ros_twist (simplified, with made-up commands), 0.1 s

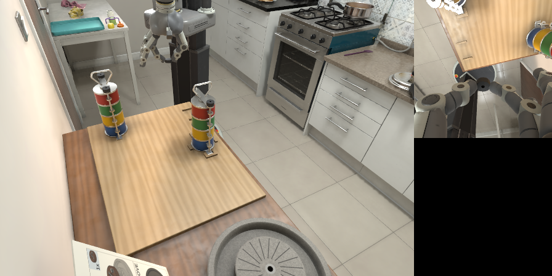R 435 347 305, -11 -15 -98, 71 -70 3, 20, tips 0 -23 175, 30 95 176, 0 21 178, -30 94 177. Base. Camera 1110 1020 701, -62 -45 -64, -59 80 1

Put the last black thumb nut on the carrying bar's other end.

twist: {linear: {x: 0.022, y: 0.212, z: -0.002}, angular: {x: -0.08, y: 0.10, z: 0.66}}
gripper: {position: 0.006}
thumb: {thumb_x: 0.000, thumb_y: 0.000, thumb_z: 0.000}
index: {index_x: 0.000, index_y: 0.000, index_z: 0.000}
middle: {middle_x: 0.000, middle_y: 0.021, middle_z: 0.002}
ring: {ring_x: 0.000, ring_y: 0.000, ring_z: 0.000}
cmd_vel: {linear: {x: 0.000, y: 0.000}, angular: {z: 0.00}}
